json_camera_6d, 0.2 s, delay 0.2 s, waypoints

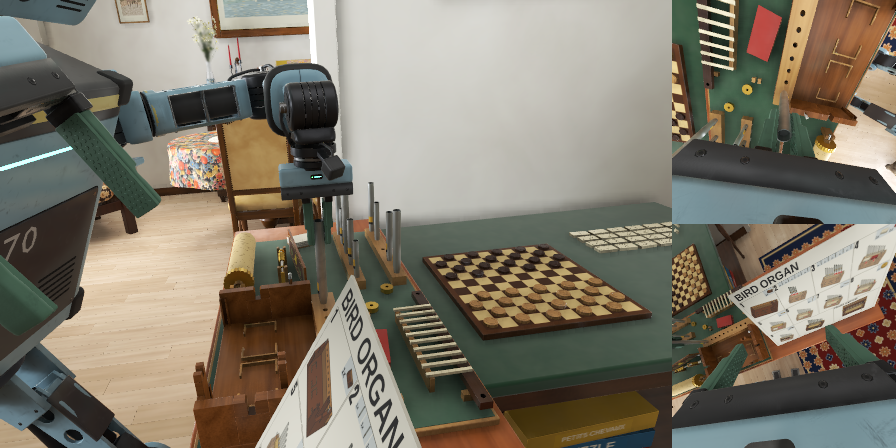R -139 8 246, 54 76 36, -4 46 -89, 110. L -28 20 712, 5 93 35, -99 9 -11, 16. Base. Camera 453, -5 -93 -36
{"right": {"position": [-0.139, 0.008, 0.246], "rotation": [0.841, -0.465, -0.276, -0.040, 0.456, -0.889], "gripper": 0.110}, "left": {"position": [-0.028, 0.020, 0.712], "rotation": [0.140, 0.345, -0.928, -0.989, 0.093, -0.114], "gripper": 0.016}, "base": [0.000, 0.000, 0.000]}

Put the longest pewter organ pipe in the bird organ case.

{"right": {"position": [-0.139, 0.008, 0.246], "rotation": [0.841, -0.464, -0.276, -0.040, 0.456, -0.889], "gripper": 0.110}, "left": {"position": [-0.028, 0.021, 0.712], "rotation": [0.140, 0.344, -0.928, -0.989, 0.093, -0.114], "gripper": 0.029}, "base": [0.000, 0.000, 0.000]}
